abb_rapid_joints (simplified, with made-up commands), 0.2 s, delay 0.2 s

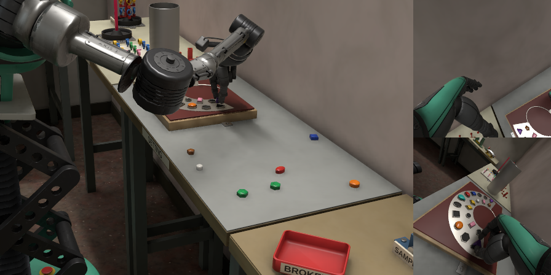R joints 70 39 -62 86 96 -72 -52, 528 -84 60, 1 2 -100, 0 100 2, 8, tips 15 29 124, 16 60 126, 6 44 69, -10 42 61, -22 41 55. L joints 103 29 -56 86 60 -103 45, 587 119 371, 0 0 -100, -100 0 0, 96, tips 15 12 123, 21 -106 124, 4 -106 125, -13 -107 122, -28 -104 102. Torso joints 217. Base. Camera -35 -1288 563, 37 83 -42, 92 -39 3
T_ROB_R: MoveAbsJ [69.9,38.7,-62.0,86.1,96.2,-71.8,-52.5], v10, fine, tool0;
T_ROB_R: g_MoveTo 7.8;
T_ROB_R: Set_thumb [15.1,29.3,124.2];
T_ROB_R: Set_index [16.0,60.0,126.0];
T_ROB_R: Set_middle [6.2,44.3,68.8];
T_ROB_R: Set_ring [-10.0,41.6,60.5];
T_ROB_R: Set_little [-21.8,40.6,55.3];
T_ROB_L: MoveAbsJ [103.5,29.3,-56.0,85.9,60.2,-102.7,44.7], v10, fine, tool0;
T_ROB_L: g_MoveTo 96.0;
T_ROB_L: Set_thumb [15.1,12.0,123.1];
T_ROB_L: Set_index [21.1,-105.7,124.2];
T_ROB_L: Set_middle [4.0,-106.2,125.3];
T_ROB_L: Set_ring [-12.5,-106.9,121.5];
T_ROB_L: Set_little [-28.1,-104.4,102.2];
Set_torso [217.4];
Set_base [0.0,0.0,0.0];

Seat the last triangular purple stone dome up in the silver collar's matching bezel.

T_ROB_R: MoveAbsJ [69.5,38.6,-62.0,85.4,96.2,-71.5,-52.9], v20, fine, tool0;
T_ROB_R: g_MoveTo 0.0;
T_ROB_R: Set_thumb [15.9,33.8,123.0];
T_ROB_R: Set_index [16.5,55.6,124.9];
T_ROB_R: Set_middle [6.1,44.1,68.9];
T_ROB_R: Set_ring [-10.0,41.7,60.2];
T_ROB_R: Set_little [-21.5,40.6,55.3];
Set_base [0.0,0.1,0.0];
